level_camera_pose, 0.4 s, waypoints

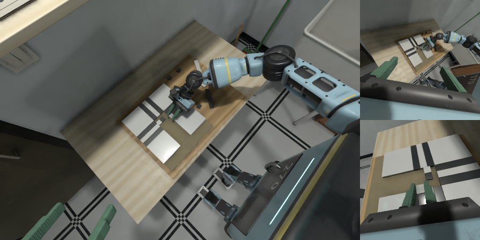R -52 747 278, -51 67 -53, -72 0 69, 21. L -191 350 -65, 16 67 73, 97 -25 1, 110. Base. Camera 806, -1 95 32, 100 1 0
R487687320449567447428500569021 L452587234516567573597475501110 B500500500

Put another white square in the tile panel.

R485688318448567447428500570014 L452587234516567573597476501110
